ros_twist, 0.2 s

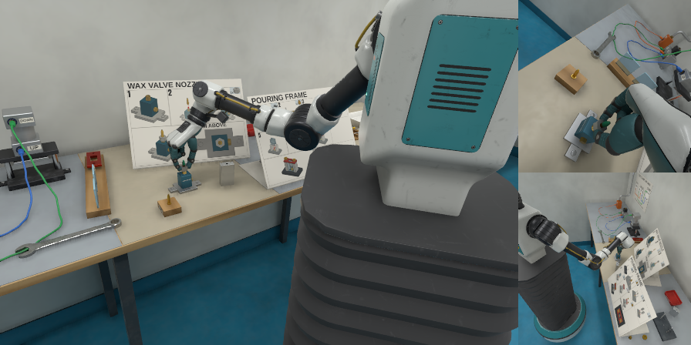R 534 -327 898, 1 0 -100, 63 77 0, 6, tips 16 32 124, 16 61 125, 7 45 63, -10 42 56, -22 41 51. Base. Camera 130 533 1382, 17 -87 -47, -97 -22 5

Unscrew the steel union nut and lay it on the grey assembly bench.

twist: {linear: {x: 0.002, y: 0.002, z: 0.000}, angular: {x: 0.00, y: 0.01, z: 1.47}}
gripper: {position: 0.000}
thumb: {thumb_x: 0.000, thumb_y: 0.000, thumb_z: 0.000}
index: {index_x: 0.000, index_y: 0.000, index_z: 0.000}
middle: {middle_x: 0.000, middle_y: 0.000, middle_z: 0.000}
ring: {ring_x: 0.000, ring_y: 0.000, ring_z: 0.000}
little: {little_x: 0.000, little_y: 0.000, little_z: 0.000}
cmd_vel: {linear: {x: 0.000, y: 0.000}, angular: {z: 0.00}}
